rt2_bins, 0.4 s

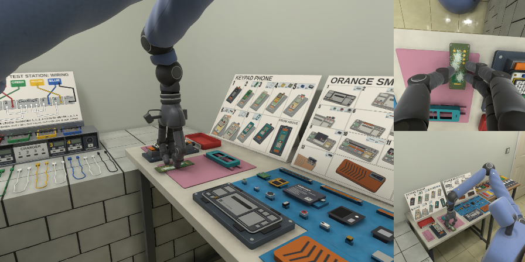R 624 -75 27, 0 0 -100, 18 98 0, 20, tips 0 -21 177, 15 22 178, -15 21 178. Base. Camera 210 -685 303, 62 74 -25, 76 -65 -3

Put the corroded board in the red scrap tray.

0 129 128 139 128 128 131 247 128 128 128 128 128 128 128 128 128 128 128 128
